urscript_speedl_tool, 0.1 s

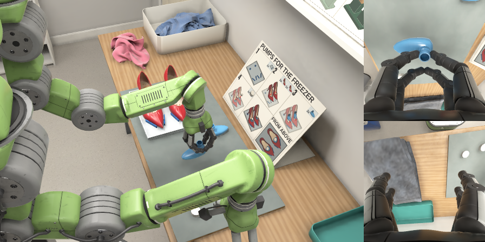R 122 786 385, 0 100 0, -26 0 97, 126, tips 18 -74 147, 18 74 147, -18 74 147, -18 -74 147. L 64 912 760, 16 98 -9, 92 -11 38, 17, tips 19 17 147, 18 -16 147, -18 -6 143, -18 7 143. Base. Camera 1041, 0 72 69, 100 0 0

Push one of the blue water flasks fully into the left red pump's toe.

speedl(in_tool([0.000, 0.000, 0.000, 0.00, 0.00, 0.00]), a=5) # right
rq_move(0) # right
set_thumb([0.000, 0.000, 0.000]) # right
set_index([0.000, 0.000, 0.000]) # right
set_middle([0.000, 0.000, 0.000]) # right
set_ring([0.000, 0.000, 0.000]) # right
speedl(in_tool([0.240, 0.082, -0.060, -0.36, 0.16, -1.01]), a=5) # left
rq_move(251) # left
set_thumb([0.000, 0.000, 0.000]) # left
set_index([0.000, 0.000, 0.000]) # left
set_middle([0.000, 0.000, 0.000]) # left
set_ring([0.000, 0.000, 0.000]) # left
set_base([0.000, 0.000, 0.00])
